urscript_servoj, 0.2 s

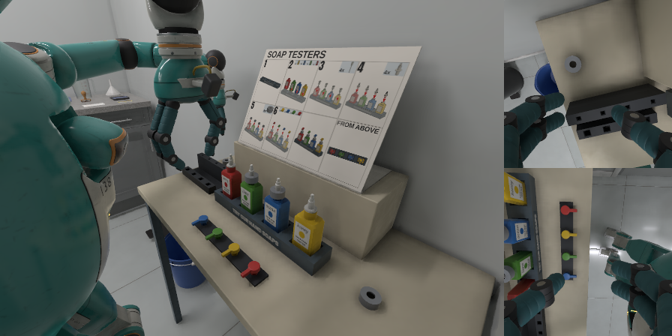R joints 122 67 -86 132 -63 79 70, 294 -121 275, -1 0 -100, -96 -29 0, 49, tips 0 -33 145, 12 32 147, -12 32 146. L joints 87 71 -76 86 -82 85 -62, 515 327 169, 0 -1 -100, -9 -100 1, 49, tips 0 33 146, 12 -33 147, -12 -32 146. Torso joints 480. Base. Camera 205 -490 427, 43 78 -44, 87 -48 0
servoj([2.1234, 1.1675, -1.5043, 2.3010, -1.0994, 1.3730, 1.2148]) # right
rq_move(157) # right
set_thumb([0.000, -0.033, 0.145]) # right
set_index([0.012, 0.032, 0.147]) # right
set_middle([-0.012, 0.032, 0.146]) # right
servoj([1.5261, 1.2380, -1.3307, 1.5042, -1.4334, 1.4786, -1.0747]) # left
rq_move(156) # left
set_thumb([0.000, 0.033, 0.146]) # left
set_index([0.012, -0.033, 0.147]) # left
set_middle([-0.012, -0.032, 0.146]) # left
set_torso([0.480])
set_base([0.000, 0.000, 0.0000])

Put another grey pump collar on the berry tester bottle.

servoj([2.1243, 1.1675, -1.5038, 2.3015, -1.0986, 1.3734, 1.2155]) # right
rq_move(156) # right
set_thumb([0.000, -0.033, 0.146]) # right
servoj([1.4742, 1.1667, -1.3527, 1.3411, -1.4589, 1.4184, -0.8787]) # left
set_middle([-0.012, -0.033, 0.146]) # left
set_base([0.000, 0.000, -0.0002])
